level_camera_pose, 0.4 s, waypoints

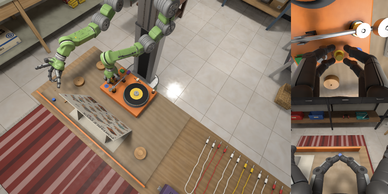R -522 896 520, -49 58 -65, -80 0 60, 126, tips 18 -98 131, 18 104 128, -18 7 145, -18 -7 146. L -147 1009 605, 1 100 0, -75 0 -67, 18, tips 19 16 147, 18 -17 147, -18 -17 147, -18 17 147. Base. Camera 1114, 9 90 43, 100 -10 0
R369724380451558435420500560126t500500500i500500500m500500500r500500500 L463752401501600500425500433018t500500500i500500500m500500500r500500500 B500500500

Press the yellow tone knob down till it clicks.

Ri500500499m500498500r500502499 L463752401500600500425500433001t500492500i500510500m500508500r500492500
